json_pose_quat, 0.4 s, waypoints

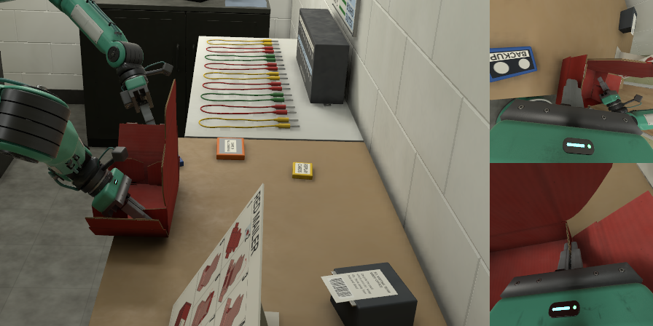R 589 -50 40, 75 -3 -66, -4 -100 0, 2. L 571 248 123, 38 -61 -69, -1 -75 66, 0. Base. Camera 736 -1268 773, 4 90 -44, 100 -3 4
{"right": {"position": [0.589, -0.050, 0.040], "rotation": [0.008, 0.911, -0.017, 0.413], "gripper": 0.002}, "left": {"position": [0.571, 0.248, 0.123], "rotation": [0.347, 0.918, 0.062, 0.184], "gripper": 0.000}, "base": [0.000, 0.000, 0.000]}

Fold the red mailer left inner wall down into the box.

{"right": {"position": [0.591, -0.050, 0.032], "rotation": [0.008, 0.909, -0.015, 0.416], "gripper": 0.000}, "left": {"position": [0.572, 0.223, 0.131], "rotation": [0.346, 0.918, 0.063, 0.184], "gripper": 0.003}, "base": [0.000, 0.000, 0.001]}
